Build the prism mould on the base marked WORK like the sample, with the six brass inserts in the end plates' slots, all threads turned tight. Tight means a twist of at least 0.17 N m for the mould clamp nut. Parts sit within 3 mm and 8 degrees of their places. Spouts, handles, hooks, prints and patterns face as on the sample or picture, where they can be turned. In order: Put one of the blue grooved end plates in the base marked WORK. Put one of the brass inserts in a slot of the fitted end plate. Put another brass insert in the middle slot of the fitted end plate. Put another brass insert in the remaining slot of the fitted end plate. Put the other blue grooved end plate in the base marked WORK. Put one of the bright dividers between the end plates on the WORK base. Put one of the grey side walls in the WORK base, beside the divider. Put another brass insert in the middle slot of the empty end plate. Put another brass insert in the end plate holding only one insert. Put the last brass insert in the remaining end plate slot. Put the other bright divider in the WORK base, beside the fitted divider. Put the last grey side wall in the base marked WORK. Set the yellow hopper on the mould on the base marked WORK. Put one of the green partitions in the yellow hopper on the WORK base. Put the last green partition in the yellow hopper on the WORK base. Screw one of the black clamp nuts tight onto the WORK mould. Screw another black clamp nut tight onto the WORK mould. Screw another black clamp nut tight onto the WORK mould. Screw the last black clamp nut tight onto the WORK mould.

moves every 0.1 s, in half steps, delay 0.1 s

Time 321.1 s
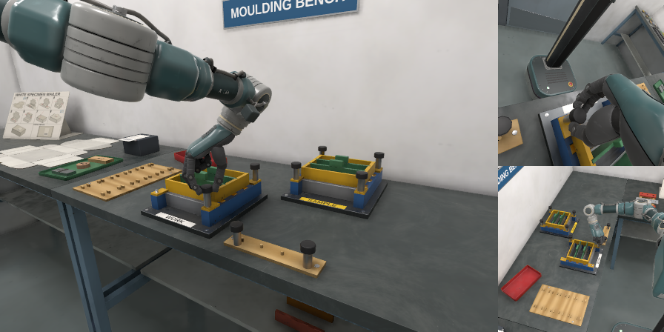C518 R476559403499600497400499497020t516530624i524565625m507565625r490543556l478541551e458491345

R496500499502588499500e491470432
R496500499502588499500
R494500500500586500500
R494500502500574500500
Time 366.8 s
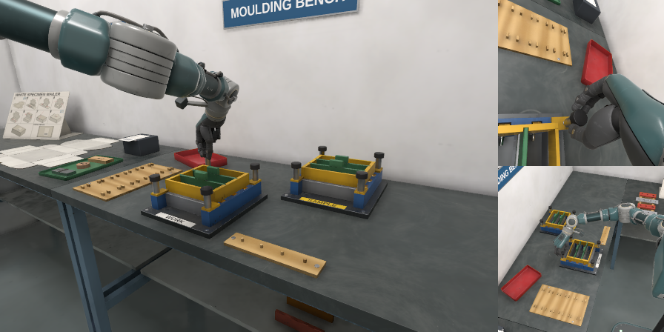C518 R467558468497600501455498589019t515527624i524561625m506563625r490543556l478542550e458493372

R496508499500502500500
R497506499500520500500t504519494i497488495
R497506499497542499500e507486477
R499500498497558499500
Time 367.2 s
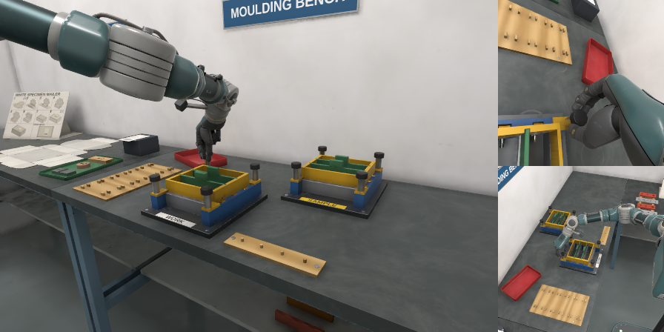C518 R467560469497600501460498592019t515528624i524561625m506564625r490543556l478542550e458494371

R499500496497566499500
R497500497497568499500e501504477
R497500497497570499500t502518495i498487496e490532482
R497500497497572499500e479552488
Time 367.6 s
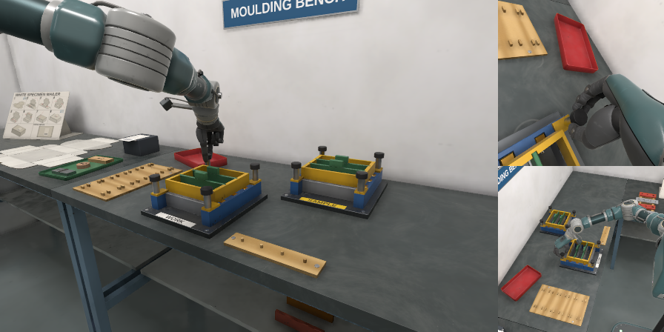C518 R467560469498600500503500600020t516528624i523562625m506564625r490543556l478542550e459490366

R499500496497578499500
R499500496499584498500
R499500496499576496500
R501500496497562497500
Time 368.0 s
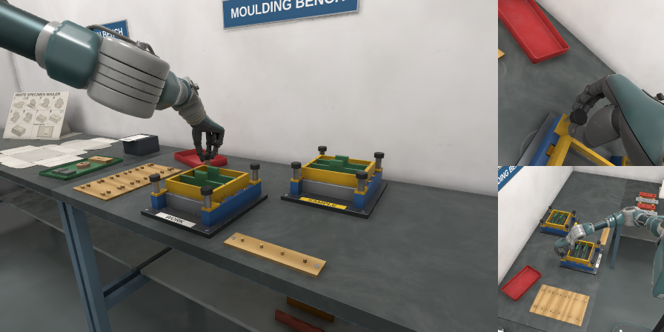C518 R467560469499600500556500583020t516528624i524562626m506564625r490543556l478542550e455500366

R501500496497538499500
hold
hold
R488500487t500514496i498489496m500494498
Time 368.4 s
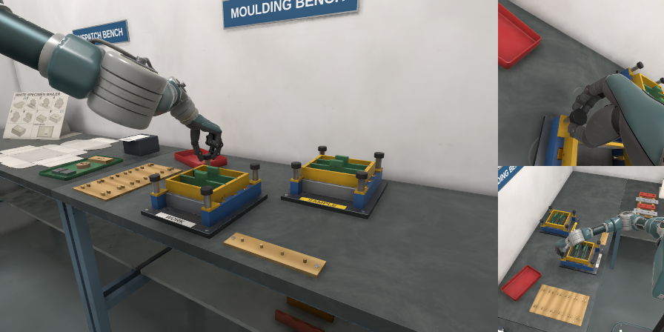C518 R467560469500600500577500563020t517528624i524562626m506563625r490543556l478542550e453504370

R482500476497500499500t500505499i499496499m500498499
R493502452t500498500i500499499m500499499
R512502440t499495501i499497499m500498499
R533504477t499494501i498492498m500499499
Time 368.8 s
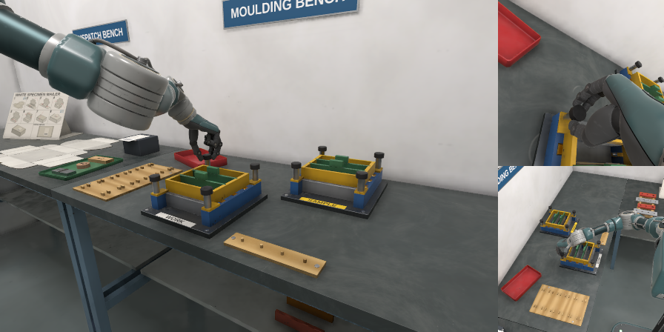C518 R467559466501600501577499563023t517532623i526573627m507567626r490543556l478542550e454503366

R539504536t500495500i498492498m500503500
R505500582t500497500i500503500r500499502l500499501
R453502584t499499500m500502500r500498506l501498505
R417498536r500499504l500498504
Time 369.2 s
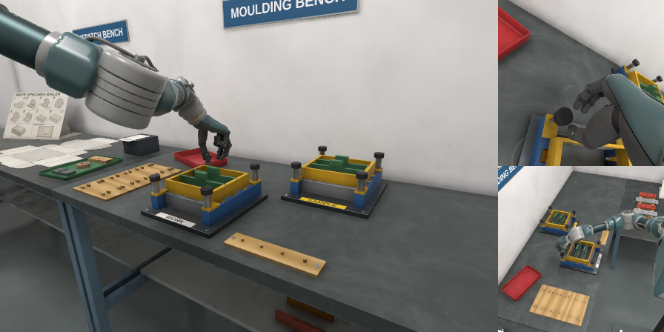C518 R473560469501600499578500563028t513523624i524566625m507567625r490543556l478542551e453503371

R412498492t515510501r500500503e495512491
R470500457r500500502l500500502
R529500447t501502500
R550498438r500500502
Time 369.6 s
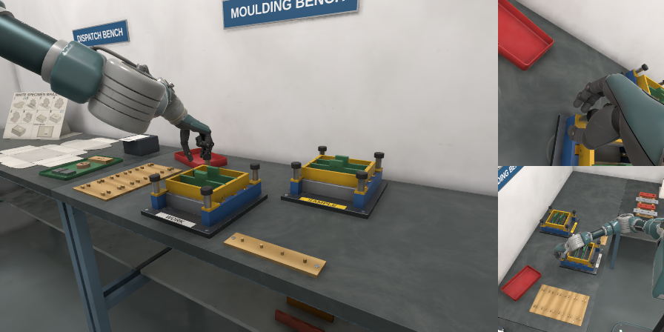C518 R459560471501600499577500564028t516526624i524569626m507568625r490542561l478540555e451506372

R557502428t499499500m497495499r500500502l500500502
R550504472i499495499m497488498
R542502533i498489498m499497499
R500498582i499497499r500499501l501500501e488510581
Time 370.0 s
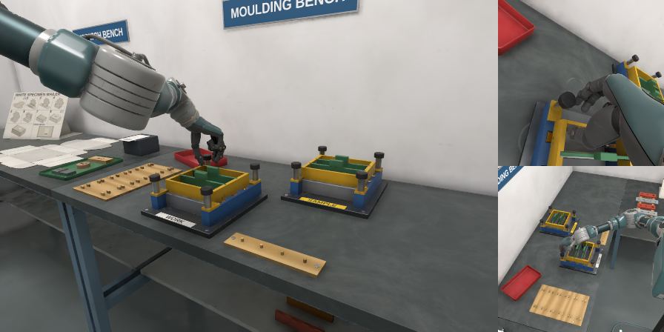C518 R471560461501600499577500563029t516525624i524571626m506568625r490542564l478540557e454502362

R451500584m500501500l501500501e481514579
R420498538i500501500r500499501
R412498492t516508501r500499501l500499501
R470500457t508507500
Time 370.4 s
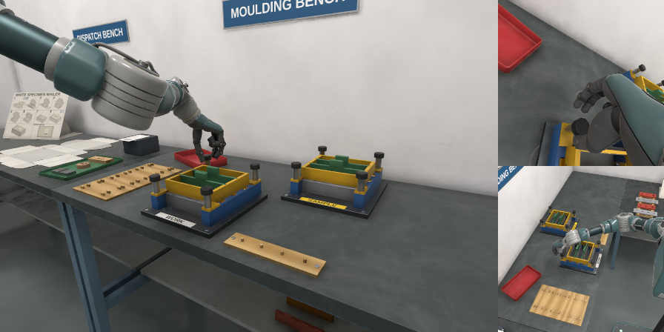C518 R465560474500600499577500564033t509519625i524568625m506568625r490541565l479540558e451505375

R528498447t501502500r500500501
R552498438t499500500
R559502427m498495499
R551504469m498488497e510484484
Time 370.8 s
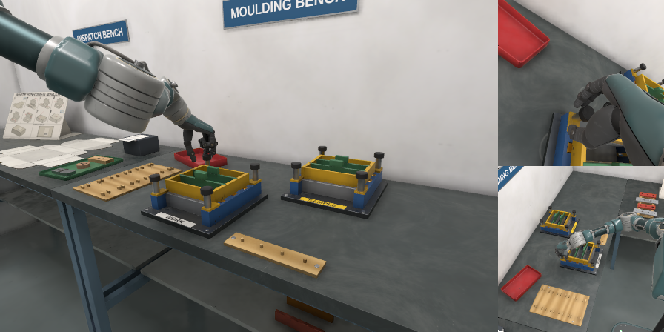C518 R464560467501600500576499565034t516526624i525572626m508579627r490540566l478539559e453504367

R543504531i498489499m500496499e499496544
R502498581i499497500m500499500e488510581
R449500585m500501500
R420498538i500501500
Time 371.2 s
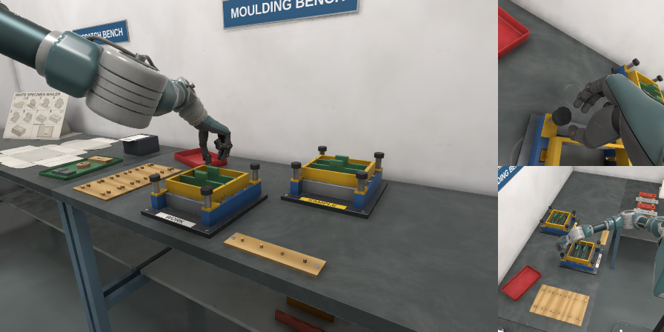C518 R473560468500600499577500563027t513525624i524568625m506567625r490540566l478539559e453503370

R414498493t516507501m500501500
R470500459
R527500445t502502500
R552498438t499500500
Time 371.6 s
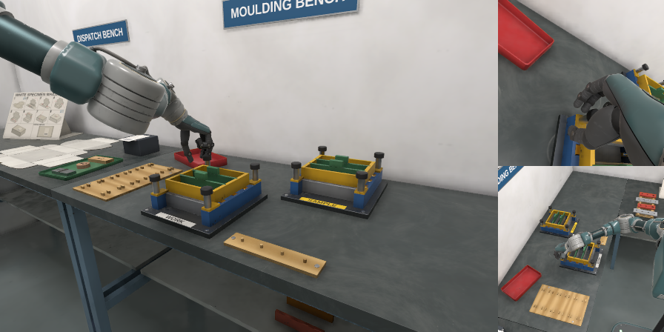C518 R459560471501600499577500564028t516525624i524568625m507569625r490540566l478539559e451506372

R557502428m498494499
R550504472m498488497e510482486
R542502533i498489499m499496499
R502496581i500497500m500499500
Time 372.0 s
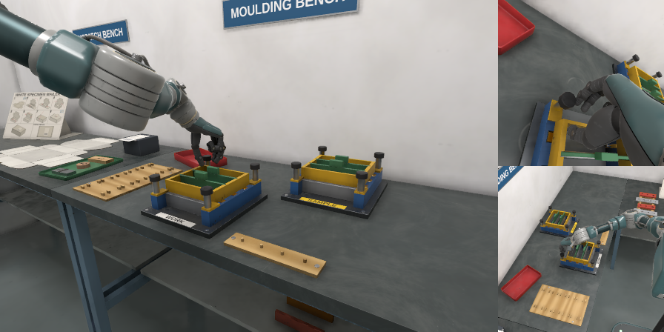C518 R471561461500600499577500563029t515525624i524570625m507569625r490540566l478539559e454502363

R450500583m500501501
R419500536i500501500
R412498494t516507501
R470500459
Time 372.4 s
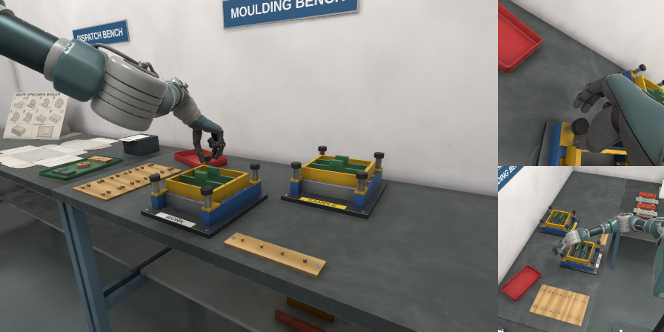C518 R465560474500600499577500564033t508520625i524568625m506568626r490540566l478539559e451505375

R528498447t502502500e518482450
R552498438
R559502427t499499500m498495498
R551504469m498488496
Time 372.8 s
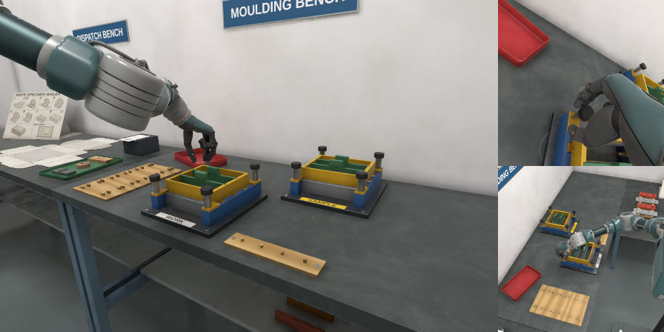C518 R464560467501600500576499565035t516526625i525572626m508579628r490540566l478539559e453504367

R547502529i497488499
R502498579m500499500
R449500585i500499500m500501501
R420500538i500501500e486516536
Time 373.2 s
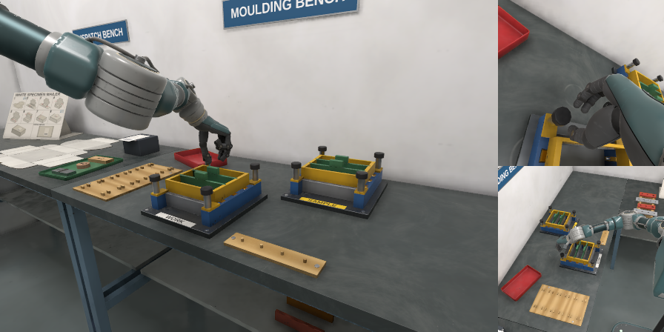C518 R473561468500600499577500563028t513524624i524568625m506567624r490540566l478539559e453504370

R410498495t515504501e496510493
R458496467t519507501
R524500449t505502500
R552500438t501500500
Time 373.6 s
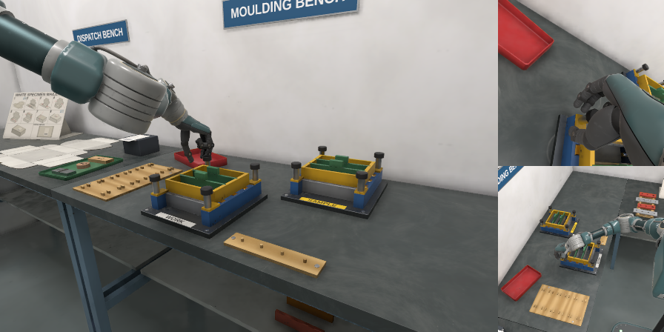C518 R459561471501600499577500564028t515525624i524568625m507568625r490540566l478539559e451506372

R561502426t498499500m498498499
R573504460m494492498
R573506504m494482496
R528504523i496493499
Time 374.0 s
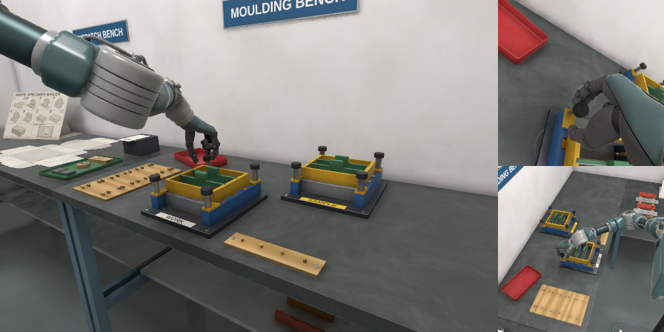C518 R466560466500600501575499566035t515525624i528575626m507576627r490540566l478539559e454503365

R465496530i499498500m500499500
R455494518m501502501e495504518
Rm501503501
R497498499
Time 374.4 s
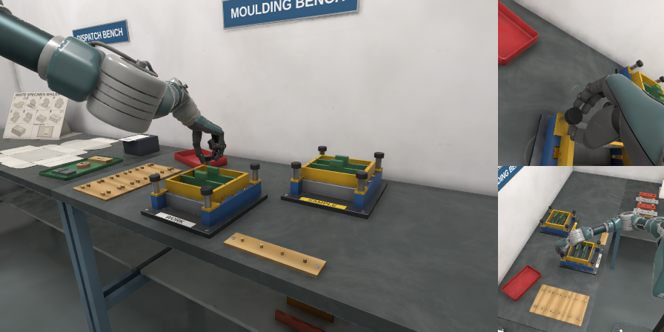C518 R468560468500600499577500563027t515525624i524568626m506567625r490540566l478539559e453504370

hold
hold
hold
Rt500504500i500494500m500495500
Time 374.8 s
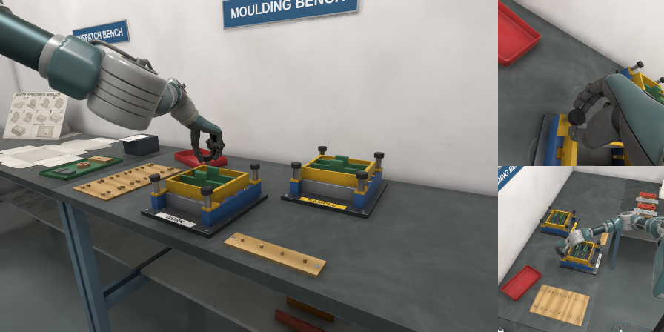C518 R468560469501600499577500563028t515525624i523568626m506568625r490540566l478539559e453504370

hold
Rt500504500i500493499m500495500
Rt500499500i500499499m500495500
R497500499t500501500i500497499m500499500
Rt502517495i499490497m500493497r500500499l501500499
Rt504532488i498483494m500487493r500500497l501500497
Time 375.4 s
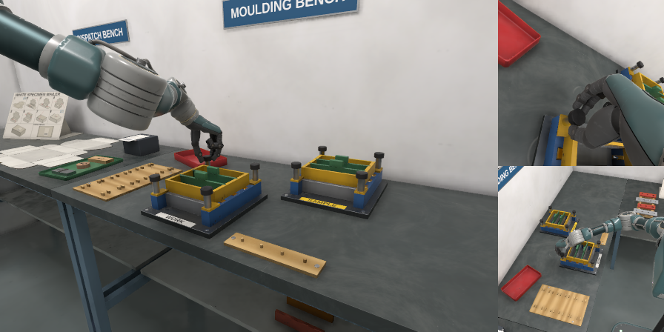C518 R468560469501600499577500563023t515526625i524564626m506563626r490540566l478539559e453504370

Ri497484495
Rt503529489i497484495m499487494r500500497
Rr500500497l501501497
hold
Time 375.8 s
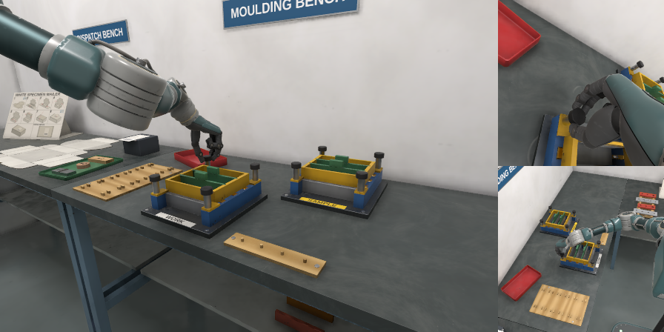C518 R468560469501600499577500563019t515529624i524563626m507562625r490540563l479539556e453504370

Rr500500497
R497498499500506500500t504529489i497484494r500500497l500500498
R497498499500518500500
R497498499499530498500
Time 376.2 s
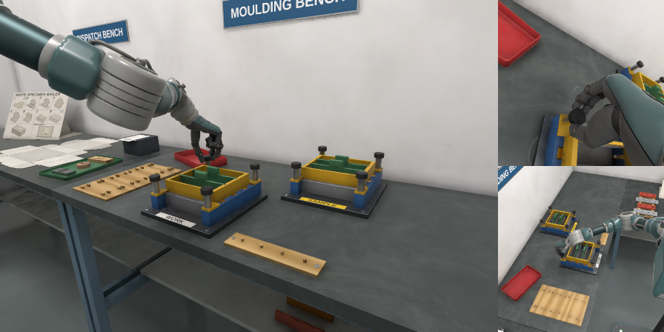C518 R467560469501600499578500562019t514529624i525563626m506562625r490540559l479540554e452504370

R497498499499540498500t505531488i496483494m500486494r500501498l500501499
R499498498500546500500t507534486i496481493m500484493
R499498498500548500500t510538483i496480492m499482491l500501499
R497498499500500500500t512539481i496479491m498481490r499501499l500501499
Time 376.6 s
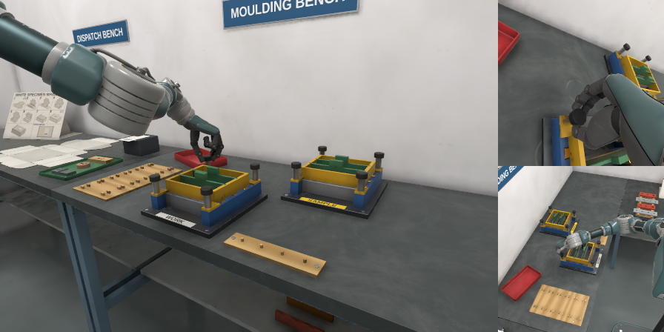C518 R467560469501600500592499540018t510529624i525562625m507563625r491541557l479541552e450507376

Rt514539481i495481492m498480490
Rt515540481r499502499
Ri494480491m500482491
hold
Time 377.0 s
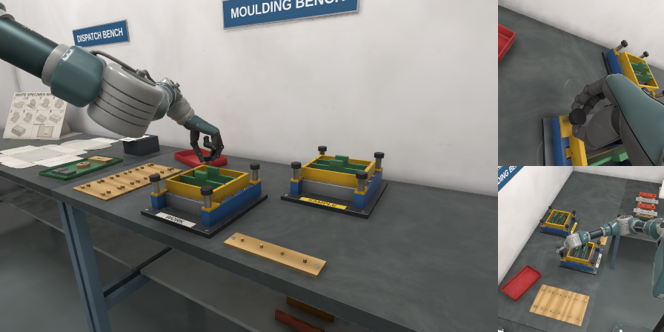C518 R467560469501600500592499540017t510529624i525562625m506562625r490542556l478542551e449508375

hold
R499498498500506500500t514540481i496478491
R499498498500516500500
R499498498500522500500
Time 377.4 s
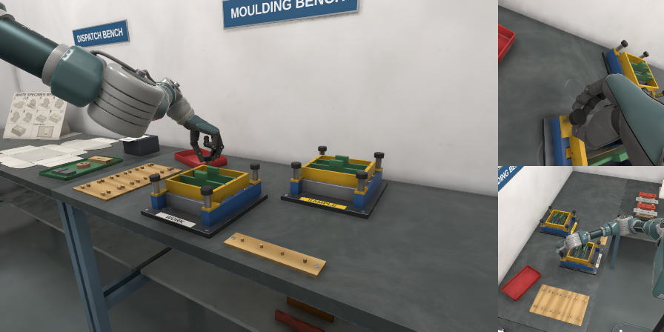C518 R467560469501600500592499539017t510529624i524562625m504562625r490543556l478542551e449508376

R499498496499524498500t516540480
R499498496499518498500
hold
hold
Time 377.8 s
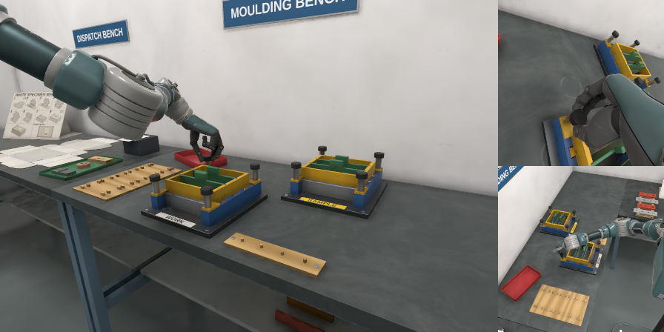C518 R467560469501600500597499526017t508530623i523561625m505562625r490543556l478542551e448509379

R497498499500500500500t519540480
hold
hold
Rt520540479
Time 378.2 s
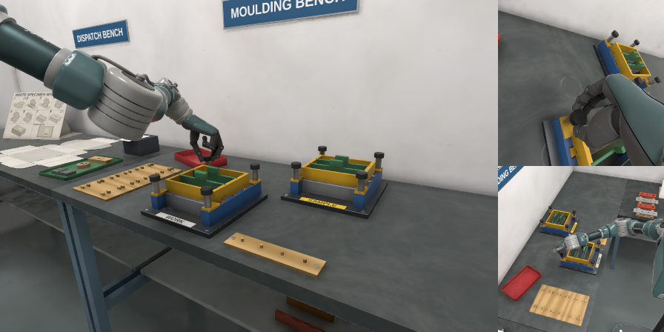C518 R467560469501600500596499526017t508530623i523561625m505562625r490543556l478542551e448509379

Rt516534486i497483493m501485493
R499498496500504500500t507513497i499493498m500494498
R499498496498506501500t500499500i500501500m499500500
Rt500499500m499501500
Rt500499500i499502500m500502500
Rt500499500i499502500m500502500
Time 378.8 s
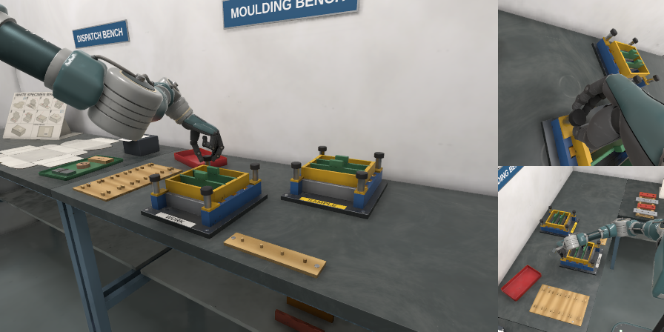C518 R467560469501600500597499524021t508527624i524563626m504563625r490543556l478542551e447509379

Rt501495500i499505500m500505500r500500501l500500501
Rt504491500i500511499m500510500r500500503l500500503
Rt505487500i500515499m501515500r500499503l500499503
Rt505489501i500513500m501513500r500498506l501498505
